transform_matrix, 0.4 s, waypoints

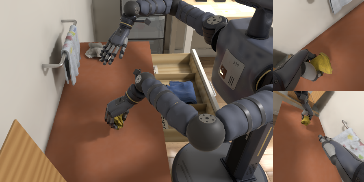R 473 -329 902, 0 0 -100, 76 65 0, 29, tips 55 104 74, 27 144 97, 4 153 102, -18 145 98, -40 123 85. L 558 -17 810, 0 0 -100, -99 15 0, 15, tips 15 -31 124, 21 -61 126, 4 -60 125, -13 -55 122, -27 -57 109. Base. Camera 671 697 1550, -20 -75 -63, -97 25 0
right matrix: -0.648 0.761 0.005 0.473 0.761 0.648 0.001 -0.329 -0.003 0.004 -1.000 0.902; gripper: 0.029; thumb: 0.055 0.104 0.074; index: 0.027 0.144 0.097; middle: 0.004 0.153 0.102; ring: -0.018 0.145 0.098; little: -0.040 0.123 0.085
left matrix: -0.153 -0.988 0.002 0.558 -0.988 0.153 -0.001 -0.017 0.000 -0.002 -1.000 0.810; gripper: 0.015; thumb: 0.015 -0.031 0.124; index: 0.021 -0.061 0.126; middle: 0.004 -0.060 0.125; ring: -0.013 -0.055 0.122; little: -0.027 -0.057 0.109
base: 0.000 0.000 0.000

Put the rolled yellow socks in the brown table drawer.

right matrix: -0.660 0.752 0.000 0.473 0.752 0.660 0.005 -0.329 0.004 0.004 -1.000 0.902; index: 0.027 0.143 0.097; middle: 0.004 0.154 0.102; ring: -0.018 0.144 0.098
left matrix: -0.340 -0.940 0.004 0.526 -0.940 0.340 -0.001 -0.026 -0.001 -0.004 -1.000 0.822; gripper: 0.014; thumb: 0.015 -0.032 0.124; middle: 0.004 -0.058 0.125; ring: -0.013 -0.054 0.122; little: -0.028 -0.058 0.109
